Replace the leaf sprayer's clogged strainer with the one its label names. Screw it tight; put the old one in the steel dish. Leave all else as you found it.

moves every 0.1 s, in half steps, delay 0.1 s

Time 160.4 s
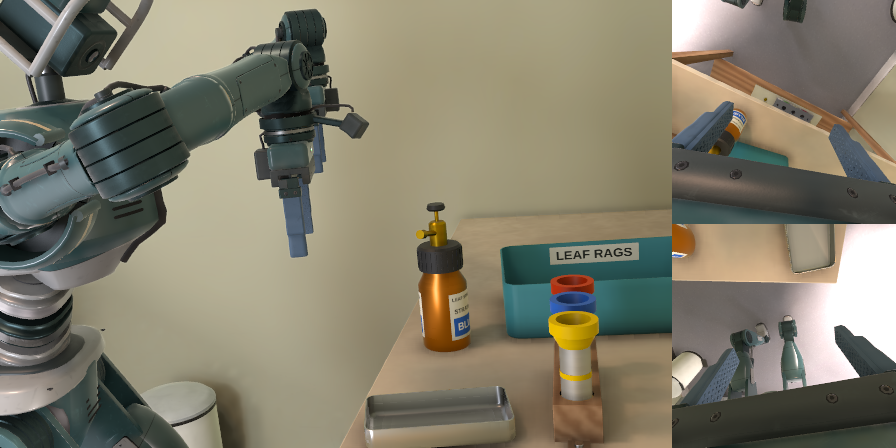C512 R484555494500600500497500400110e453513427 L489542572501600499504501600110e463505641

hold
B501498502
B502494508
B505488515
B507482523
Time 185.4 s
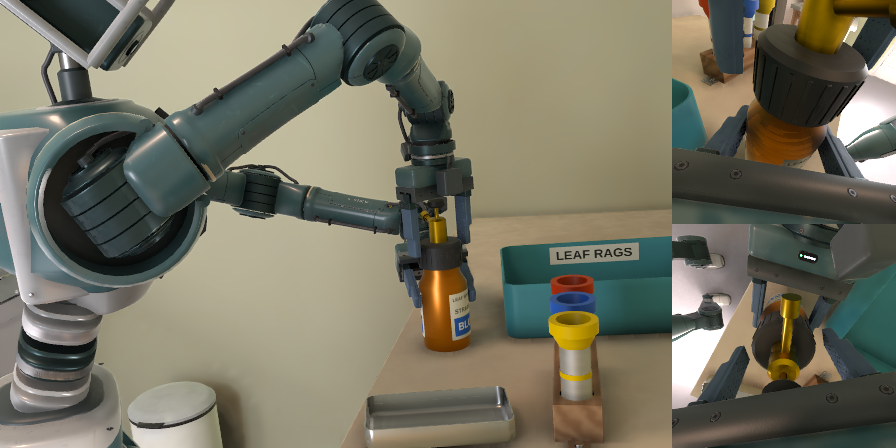C512 R532574541500600500585500553085e507494474 L533592537507534406400500492072e458557608

hold
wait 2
R500500500500500500460
R498500500500500500460
R498500500500500500460
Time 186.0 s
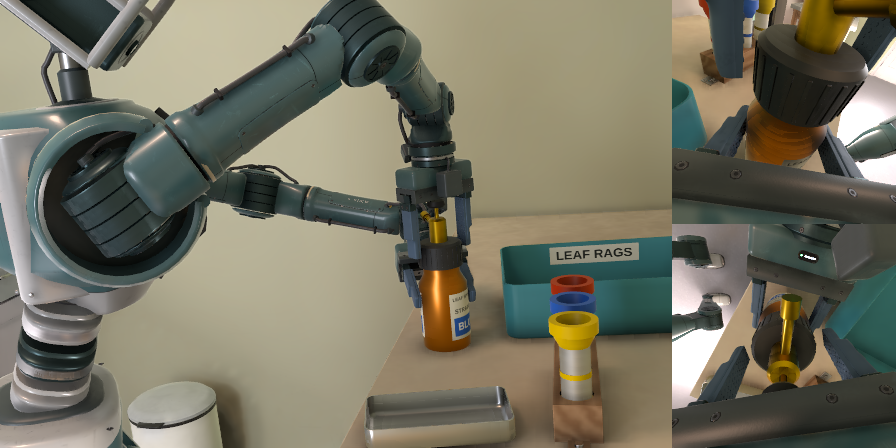C512 R532575541500600500585500553078e507495474 L533592537507534406400500492072e458557608

R500498500500500500460
R500500500500500500460
R500498500500500500490
R500498500500486500490
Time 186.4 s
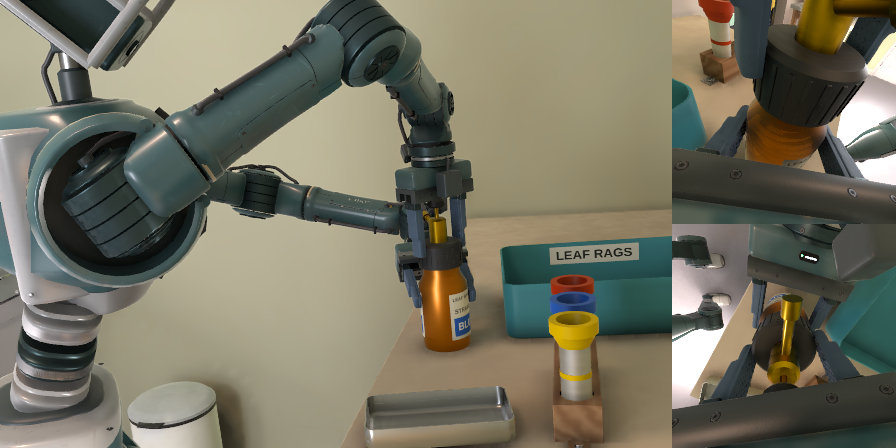C512 R532575541500600500585500553065e507495474 L533592537507534406400500493072e458557608

R500498500500460500490
R500498500500432500500
R500498500500410500500
R500498500502398500500
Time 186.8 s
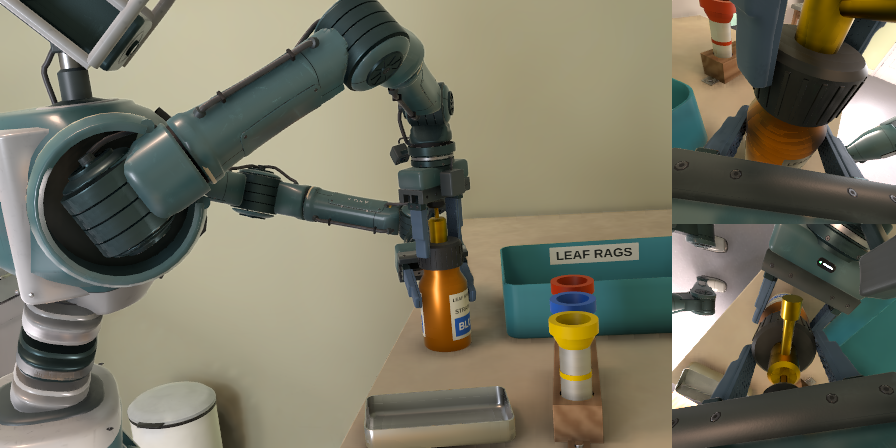C512 R532575541500600500560500580065e509497473 L533592537507534406400500492072e458557608

R500498500502394500500
R500498500500394500500
R500498502500394500500e506514494
R500498502500394500500
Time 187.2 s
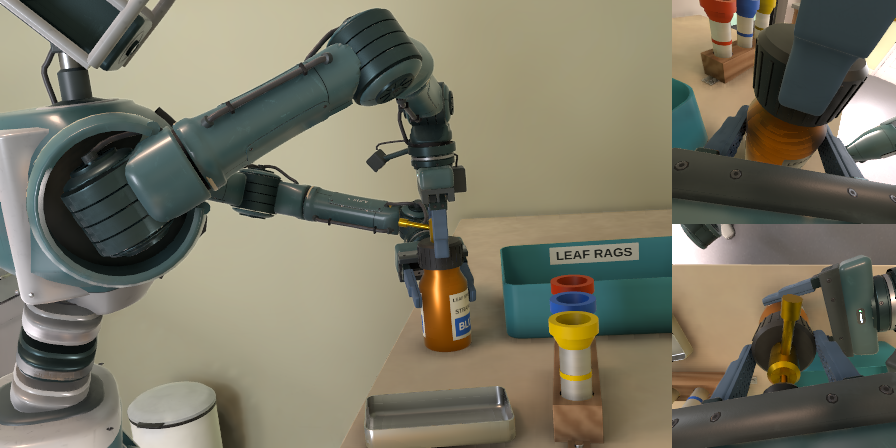C512 R532575541500600500484500599065e511501471 L533592537507534406400500492072e458557608

R498498502502394500500
R498498500502394500500
R498498500502394500500
R500498502500392502500
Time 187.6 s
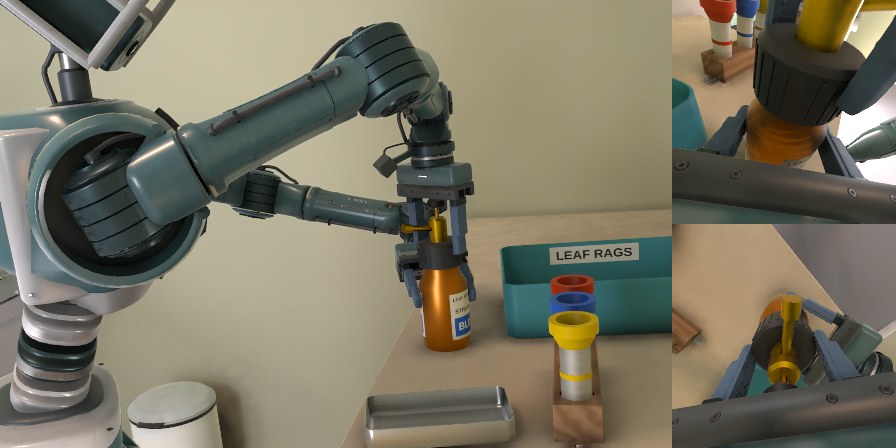C512 R532574541501600500418501558065e513505469 L533592537507534406400500492072e458557608

R498498502500392502500e504512498
R498498500502394500500
R498498500502394500500
R498498500500394502500
